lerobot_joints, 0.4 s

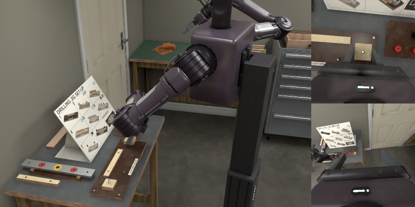R joints 96 128 -61 134 -65 27 -81, 362 -413 516, 71 24 -66, 26 -96 -7, 110. L joints 43 24 -80 92 -60 -66 -31, 444 57 66, 42 11 -90, 25 -97 0, 49. Torso joints 919. Base. Camera -294 1147 968, 42 -77 -47, -88 -47 -1
{"right_j1.pos": 96.0, "right_j2.pos": 127.8, "right_j3.pos": -60.5, "right_j4.pos": 133.8, "right_j5.pos": -65.3, "right_j6.pos": 26.9, "right_j7.pos": -80.7, "right_grip.pos": 100, "left_j1.pos": 42.9, "left_j2.pos": 24.4, "left_j3.pos": -80.1, "left_j4.pos": 92.2, "left_j5.pos": -60.5, "left_j6.pos": -66.3, "left_j7.pos": -30.7, "left_grip.pos": 45, "t1.pos": 918.7, "forward.pos": 0.0, "left.pos": 0.0, "turn_left.pos": 0.0}

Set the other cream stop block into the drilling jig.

{"right_j1.pos": 96.0, "right_j2.pos": 127.8, "right_j3.pos": -60.5, "right_j4.pos": 133.8, "right_j5.pos": -65.3, "right_j6.pos": 26.8, "right_j7.pos": -80.7, "right_grip.pos": 100, "left_j1.pos": 43.6, "left_j2.pos": 24.4, "left_j3.pos": -82.7, "left_j4.pos": 90.8, "left_j5.pos": -56.4, "left_j6.pos": -65.1, "left_j7.pos": -32.5, "left_grip.pos": 35, "t1.pos": 918.7, "forward.pos": 0.1, "left.pos": 0.1, "turn_left.pos": 0.0}
